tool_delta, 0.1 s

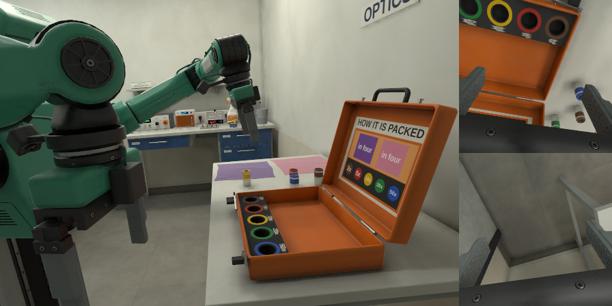R -143 175 249, 0 100 0, 12 0 99, 110. L 47 104 669, 18 98 5, -11 -3 99, 110. Base. Camera 360, -2 23 97, 100 7 0

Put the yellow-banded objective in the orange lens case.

R500500500500500500500 L544526491497490486500 B500500500
